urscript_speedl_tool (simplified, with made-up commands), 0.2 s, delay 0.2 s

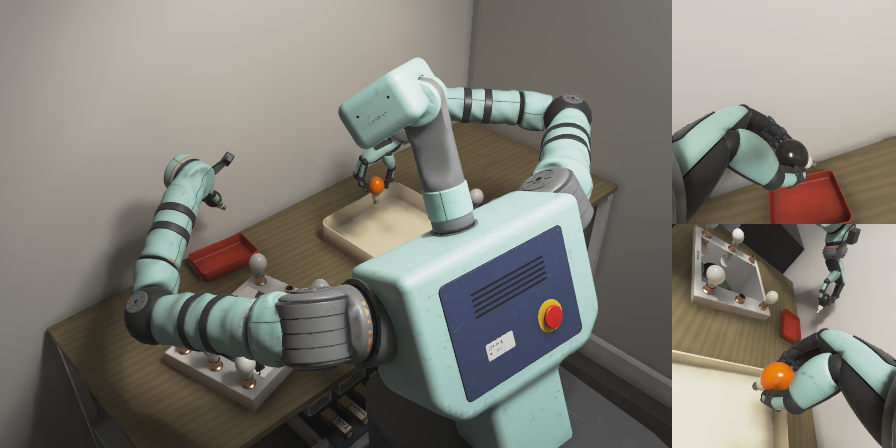R 53 814 1254, 0 100 0, -99 0 -16, 28, tips 13 19 104, 18 60 105, 3 59 105. L -294 813 1222, 37 84 40, 74 0 -67, 29, tips 13 -18 104, 18 -60 106, 3 -59 105. Base. Camera 995, -2 59 81, 100 4 0

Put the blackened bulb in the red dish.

right: speedl(in_tool([0.000, 0.000, 0.000, 0.00, 0.00, 0.00]), a=5)
right: rq_move(213)
right: set_thumb([0.000, 0.000, 0.000])
right: set_index([0.000, 0.000, 0.000])
right: set_middle([0.000, 0.000, 0.000])
left: speedl(in_tool([-0.035, -0.002, 0.076, 0.00, 0.00, 0.00]), a=5)
left: rq_move(212)
left: set_thumb([0.000, 0.000, 0.000])
left: set_index([0.000, 0.000, 0.000])
left: set_middle([0.000, 0.000, 0.000])
set_base([0.000, 0.000, 0.00])
